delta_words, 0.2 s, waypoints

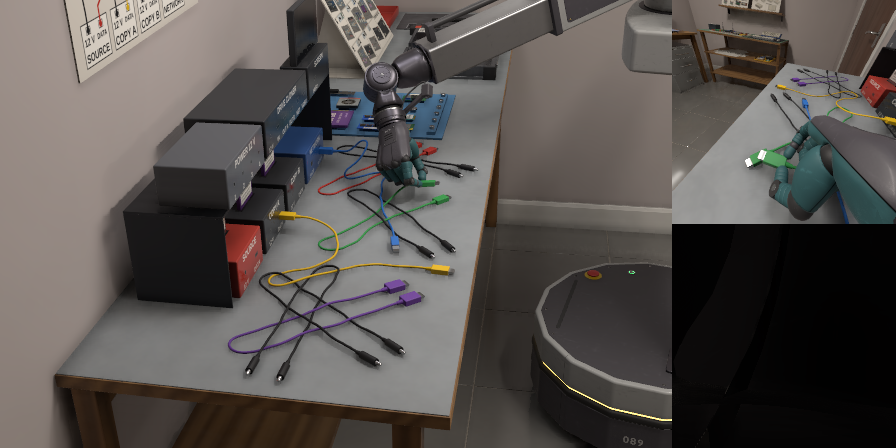R 138 753 1613, 48 87 -11, -31 5 -95, 0, tips 18 35 105, 18 61 104, 7 32 70, -8 28 64, -17 31 56. Base. Camera 777, -2 46 89, 100 4 0

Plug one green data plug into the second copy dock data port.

R left 3 up 3 near 1 tipnear 1 cw 10t501510494i502491496m500501500r500500499l500500500 B500500500
